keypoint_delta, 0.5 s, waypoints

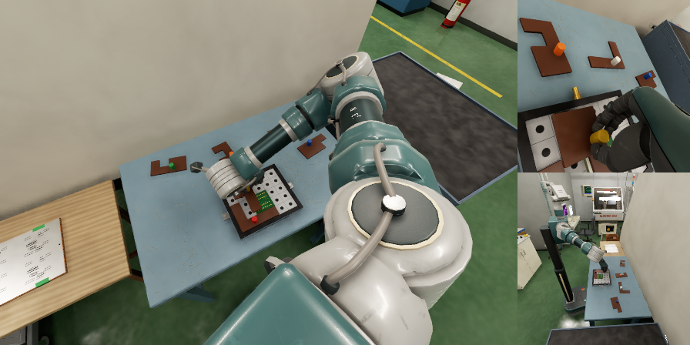R -38 640 343, 5 100 -8, 39 5 92, 10, tips 14 32 124, 24 58 125, 6 57 125, -10 42 56, -22 42 51. Base. Head -44 58. Camera 726, 0 85 53, 100 0 0

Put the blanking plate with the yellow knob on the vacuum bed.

R481523496506500509494499492t501507498i499494498m500497498r500501499l501499501 B500500500 E501500
